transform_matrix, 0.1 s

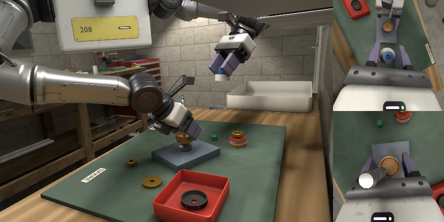R 357 134 93, -23 67 -71, 95 32 0, 62. L 339 262 242, 10 -70 -71, -99 -15 0, 39. Base. Camera 920 -123 306, -91 33 -25, 36 93 -8
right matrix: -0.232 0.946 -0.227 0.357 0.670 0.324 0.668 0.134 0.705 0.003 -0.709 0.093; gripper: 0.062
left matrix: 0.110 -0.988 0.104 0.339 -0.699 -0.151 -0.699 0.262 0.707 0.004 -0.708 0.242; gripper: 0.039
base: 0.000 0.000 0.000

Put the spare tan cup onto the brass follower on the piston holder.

right matrix: -0.231 0.946 -0.227 0.357 0.670 0.324 0.667 0.133 0.705 0.003 -0.709 0.094
left matrix: 0.109 -0.988 0.106 0.339 -0.699 -0.152 -0.699 0.260 0.707 0.002 -0.708 0.242; gripper: 0.034
